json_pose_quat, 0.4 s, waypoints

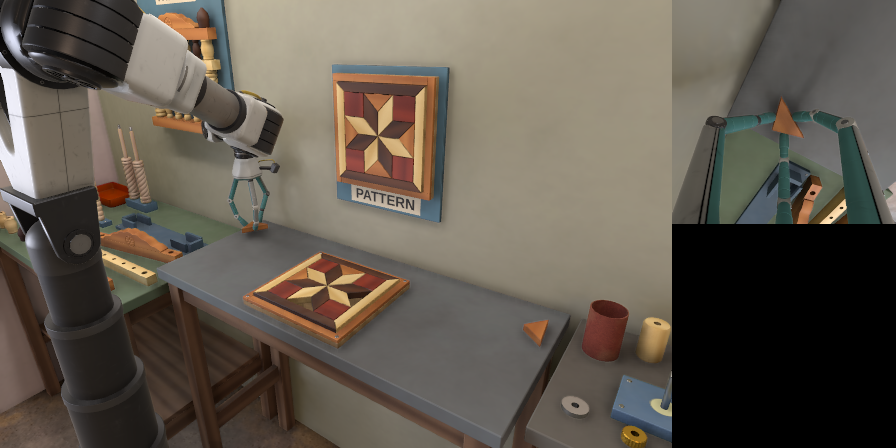R 566 194 31, 0 0 -100, -100 -1 0, 29, tips 0 -21 198, 18 10 199, -18 10 199. Base. Camera -253 -787 563, 71 58 -40, 62 -78 -4
{"arm": {"position": [0.566, 0.194, 0.031], "rotation": [0.002, -0.711, 0.703, 0.001], "gripper": 0.029, "thumb": [0.000, -0.021, 0.198], "index": [0.018, 0.010, 0.199], "middle": [-0.018, 0.010, 0.199]}, "base": [0.000, 0.000, 0.000]}

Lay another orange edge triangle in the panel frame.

{"arm": {"position": [0.525, 0.119, 0.063], "rotation": [0.002, -0.628, 0.778, 0.000], "gripper": 0.014, "thumb": [0.000, -0.015, 0.197], "index": [0.010, 0.005, 0.197], "middle": [-0.012, 0.008, 0.197]}}
